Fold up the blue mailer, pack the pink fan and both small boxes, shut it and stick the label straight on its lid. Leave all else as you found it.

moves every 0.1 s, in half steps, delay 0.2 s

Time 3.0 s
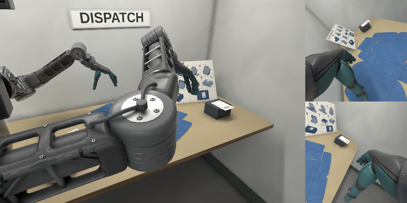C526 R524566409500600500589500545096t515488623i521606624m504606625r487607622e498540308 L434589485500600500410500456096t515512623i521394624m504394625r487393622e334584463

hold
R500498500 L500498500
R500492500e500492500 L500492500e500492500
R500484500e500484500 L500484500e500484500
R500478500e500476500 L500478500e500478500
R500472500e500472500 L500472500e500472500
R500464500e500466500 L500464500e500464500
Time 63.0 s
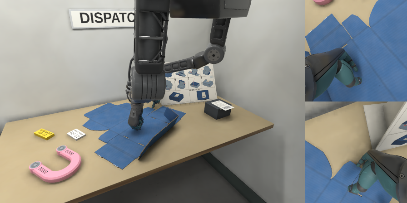C526 R496630515457568440540574555042t515509624i515589625m506544574r490540566e581543488 L484637463536579550548439563011t515473624i516438623m506457575r490460567e497545375

R493470485i500489500
R491468479i501489500
R488470474i501488500
R485474471
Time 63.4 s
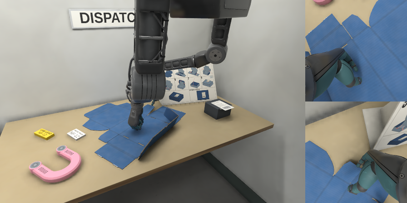C526 R495623514457568441540573555041t515509624i514588625m506544574r490540566e583543487 L484637463536579550548439563011t515473624i516438624m506457575r490460567e497545374

R483478468i501488500
R484484469
R485492471
Ri502498501
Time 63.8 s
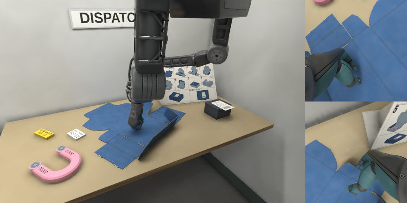C526 R493617510457568441540573555035t515509624i515575625m506544574r490540566e584543485 L484637463536579550548439563011t515473624i516438624m506457575r490460567e497545374

Ri501504501
Ri501509502
Ri501512502
Ri501515502
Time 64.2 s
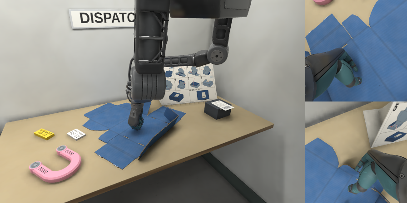C526 R492617509457568440540573555033t515509625i516570624m506544574r490540566e583543485 L484637463536579550548439563011t515473624i516438624m506457575r490460567e497545374

Ri501517501
R498508491i501517501
R506506501i501513500
R515512513i502504500
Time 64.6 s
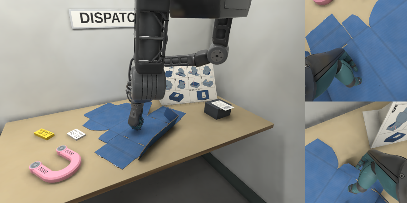C526 R493616510457568441540573555041t515509625i515588625m506544574r490540566e584543485 L484637463536579550548439563011t515473624i516438624m506457575r490460567e497545374

R523530527i501499500
R527548535i499495500
R525560529i498493500
R512556513i499494500
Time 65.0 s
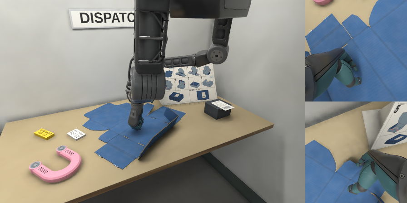C526 R497624516457567439539574554042t515509624i516589625m506544574r490540566e584543487 L484637463536579550548439563011t515473624i516438624m506457575r490460567e497545374

R490538480e483502501
R474508459e492502499
R477470463e506500495
R483448471
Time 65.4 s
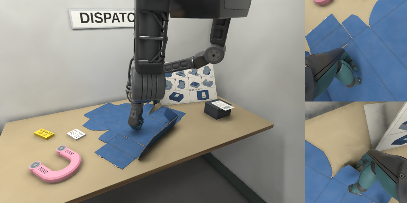C526 R494630512457567439539575554040t515509624i515585625m506544574r490540566e581543488 L484637463536579550548439563011t515473624i516438624m506457575r490460567e497545374

R480446467e512500496
R474454457500500500500e502500496
R470466450503500498500i500499500e490502490
R463480445506500495500i500498500e482502499
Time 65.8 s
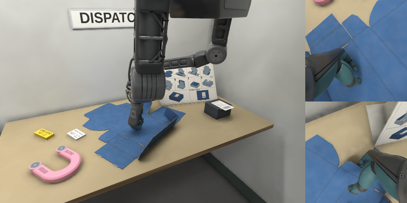C526 R489619505457567440539574554040t515509624i515586625m506544574r490540566e583543487 L484637463536579550548439563011t515473624i516438624m506457575r490460567e497545374

R460494440508500494500e472502503 Li495462501
R461506442510500493500i500497500e464500509
R464520442511500492500e458496514
R467532450511500492500e450496510
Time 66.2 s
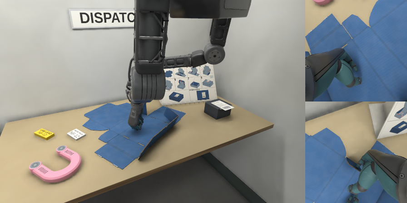C526 R479618491460573445543568560040t515509624i515585625m506544574r490540566e577543487 L484637463536579550548439563010t515473624i516439624m506457575r490460567e497545374

R472542456511500492500i500498500e447498493
R477546463510500493500
R488540474506500495500
R495528486505500496500
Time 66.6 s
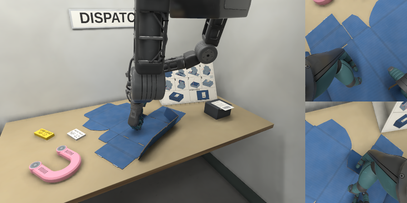C526 R473626483464579451546561564039t515509624i515583625m506544574r490540566e566543486 L484637463536579550548439563010t515473624i516439624m506457575r490460567e497545374

R501514494
Ri500501500 Li496462500
hold
hold
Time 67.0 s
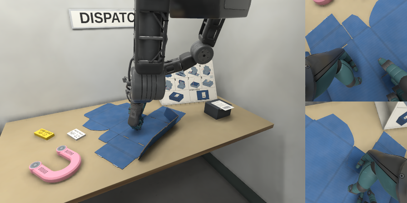C526 R472629482465581452547559566039t515509625i515583625m506544574r490540566e562543485 L484637463536579550548439563010t515473624i516439623m506457575r490460567e497545374

R504480499t500509500i500490500 L508500491t500510500i497452497
R504456499t500511500i500488500 L506476488t500518500i499445494
R505434496t500511500i500488500 L483456475499500496500i499452493e487498463
R507422490t500510500i500489500e527498525 L457446463502500496500t500509500e467494450
R530430480503500498500t500510500i500495500e540496532 L432450461505498494500i500487496e459490446
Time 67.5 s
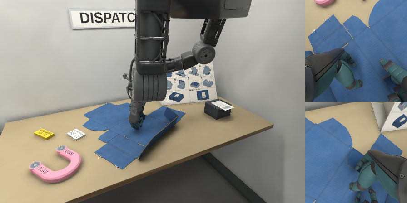C526 R473620482466581452547559566023t515519625i515572625m506544574r490540566e566543485 L484631462537578550547438562045t515488624i515399623m506457575r490460567e496545370

R558452471505498496500t500503500i500495500e553498517 L421460462508498494500i500521506e460488450
R576478457505500494500t500504500e563502497 L418472455508498494500i500529507
R578494451508500494500t500503499i500495499e560502487 L417476450508498494500i500525505
R570516449514500489500t501511497i501489497m500500497r500500498e541502478 L415476454508498494500
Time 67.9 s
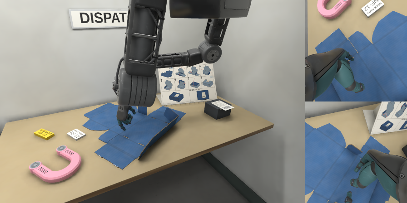C526 R484609476468583455549555568013t515526625i515565626m506544574r490540566e577543489 L468621453539574554544433560045t515491624i515404624m506457575r490460567e487543359

R563536447519500485500t500502500i500501500m499500500r500499500e520504470 L415480454508500494500
R550554447519500485500t500499501m500500501r500500501e501506464 L416494449508500494500
R538566454519500485500i499506501r500500501e488506464 L422514444506500495500
R523578470513500490500e479506469 L437542450505500496500
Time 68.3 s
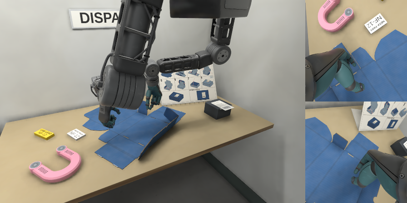C526 R498616465475591466553542574007t515531624i516562625m506544574r490540566e583544483 L449617442542569559541428556040t515491624i515415625m506457575r490460567e479539351

R512584486506500495500e475504477 L454560462
R506570498 L475560481502500499500
R503548500 L494548495
R500526500 L502528499
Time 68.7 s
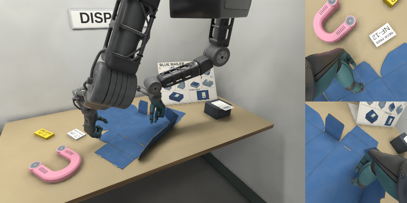C526 R502633461480594472555534576009t515529625i515564625m506544575r490540566e578545478 L439628434544567560539425554040t515491624i515415625m506457575r490460567e476538352

hold
R498500501
hold
hold
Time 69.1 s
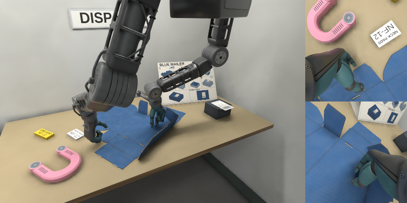C526 R501636461480594472555534576009t515529625i515564625m506544575r490540566e577545477 L439631434544567560539425554040t515491624i515415625m506457575r490460567e476538354

hold
R497500500
hold
hold
hold
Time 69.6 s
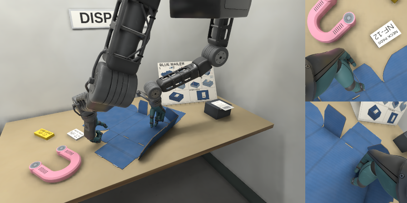C526 R501636461480594472555534576009t515529625i515564625m506544575r490540566e576545477 L439631434544567560539426554040t515491624i515415625m506457575r490460567e476539353

hold
R498506501
R500512500
R500514500
R500514500
R499516498i500502501
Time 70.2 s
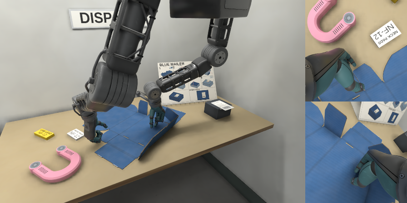C526 R501637461480594472555534576008t515529625i515563624m506544575r490540566e576545477 L439631434544567560539426554040t515491624i515415625m506457575r490460567e476538353

Ri499504502 L497500500
Ri499507503
Ri498509504
Ri498510504
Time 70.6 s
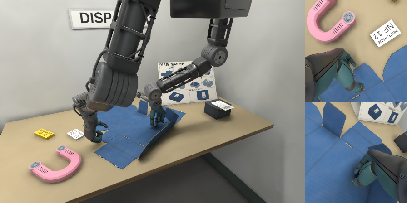C526 R502638462480594473555534576006t515529625i516558623m506544575r490540566e575545477 L439632435544567560539425554040t515491624i515415625m506457575r490460567e476538354

Ri498512503
R497514492i498513503
R497516492i498514503 L499504498
Ri498515503 L499510498
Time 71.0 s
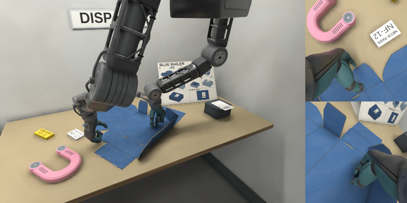C526 R502638462480594473555534576006t515529625i516558624m506544575r490540566e575545476 L439632434544567560539425554040t515491624i515415625m506457575r490460567e476539354

Ri498517503 L498510497
Ri498518503 L498510497
Ri497519503 L499498498
Ri497519503 Li501496500
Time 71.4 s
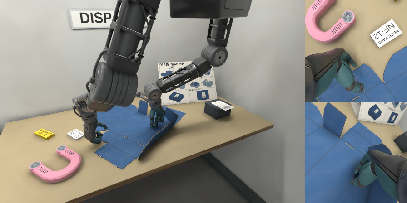C526 R501638462480594473555534576007t515529625i516560625m506544575r490540566e575545476 L439634434544567560539426554038t515491624i514419625m506457575r490460567e476539355

R499518496i497520503
hold
Ri497522503
Ri497522502
R499518496i497523502 L502498503
Ri497524502 L507498510
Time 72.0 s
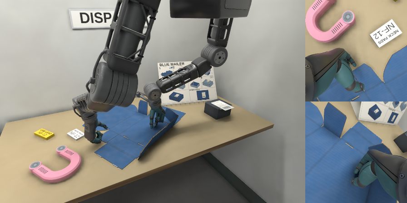C526 R501638461480594473555534576008t515530625i516561624m506544575r490540566e575545476 L439633434544567560539426554039t515490624i515416625m506457575r490460567e476539355

R500516497 L512500516
R502516499i497523503 L511500517
L510500513
Ri497523503 Li500501500
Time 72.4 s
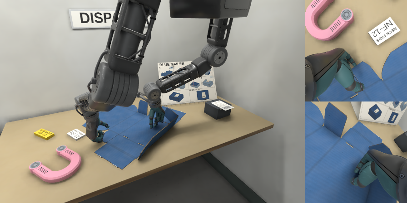C526 R501637461480594473555534576009t515529625i515564625m506544575r490540566e575545476 L441633437543567560539426554040t515490624i515414625m506457575r490460567e477539356

hold
R504518502
R504518502 Li501503500
R506516501
Li501504501
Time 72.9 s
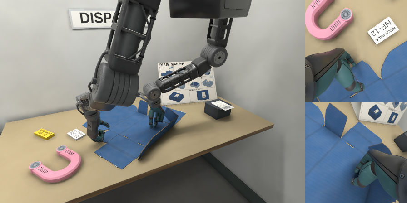C526 R500637461480594473555534576010t515529625i515565626m506544575r490540566e575545476 L441633437543568560540426555040t515491624i515414625m506457575r490460567e477539356

Ri498521501 Li500504501
L506500508
Ri498520501 L508496511
L511494512i501504500
Ri498519501 L510492510i501506500
L509488508i501509500
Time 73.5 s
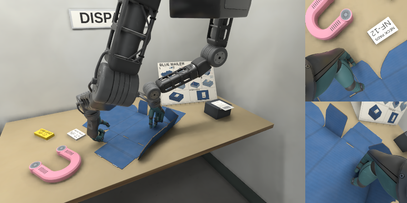C526 R500637461480594473555534576010t515529625i515565626m506544575r490540566e575545476 L441632438543568560540426555042t515491624i515411625m506457575r490460567e477540356

L506484508i501510500
L508478511i501511500
Ri498518501 L511472514i501512500
L513470518i501513500
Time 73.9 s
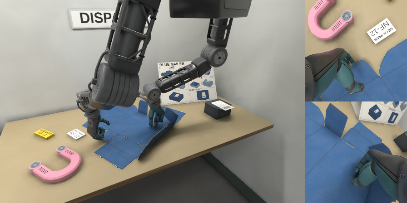C526 R500637461480594473555534576010t515529625i515566626m506544575r490540566e575545476 L441628438543568560540427555042t515491624i515411625m506457575r490460567e477539355

L516470521i501513500
Ri498517501 L519470525i501513500
L523472527503500498500i502514500
R508518504 L523478527i502513500
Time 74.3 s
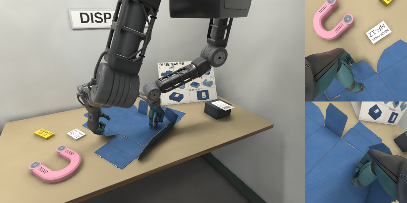C526 R500637460480594473555534576010t515529625i515566625m506544575r490540566e575545476 L443621440543568559540427556041t515491624i514414625m506457575r490460567e478539353

Ri498516502 L522488526
Ri498516503 L517496522
R505516504i498516503 L512502516i501499501
Ri498516503 Li501493502
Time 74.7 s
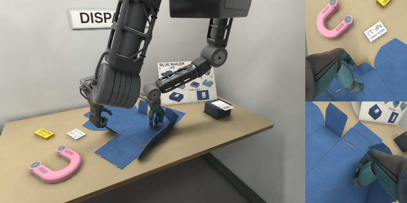C526 R500637461480594473555534576010t515529625i515565624m506544575r490540566e575545476 L445617443543568559540427556033t515491624i516430624m506457575r490460567e478539353

Li500488502
Li499490500
Li499493499
Ri498519503 Li499496500
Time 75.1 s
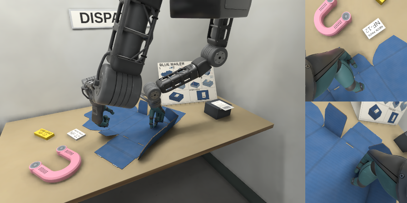C526 R501637461480594473555534576008t515529625i515563625m506544575r490540566e575545476 L446618445543567560539426554037t515490624i516420626m506457575r490460567e479539354

L498498497
Ri498519502 L496498495
L498500497
Ri498520501
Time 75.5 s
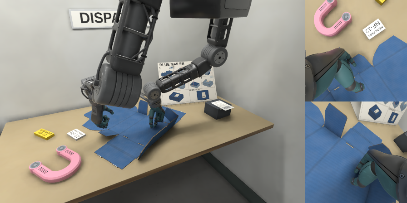C526 R501637461480594473555534576009t515529625i515563626m506544575r490540566e575545476 L446617444543567560539426554040t515491624i515416626m506457575r490460567e479539353

hold
L499500498
Ri498520502 L490496487
Ri498520502 L482496473
L476516465
